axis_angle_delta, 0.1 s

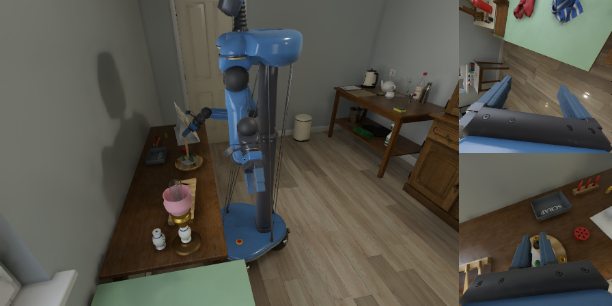R 406 -206 1002, 74 -10 -67, -13 -99 0, 20. L 67 649 1169, -2 68 -74, 17 -72 -67, 94. Base. Camera 182 1246 1668, -5 -86 -50, -100 8 -5

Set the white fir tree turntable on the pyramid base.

right position: 0.1 0.0 -0.2; rotation: 0.04 1.00 0.09 0.1; gripper: 3.4
left position: 0.1 0.0 0.0
base: 0.0 0.0 0.0
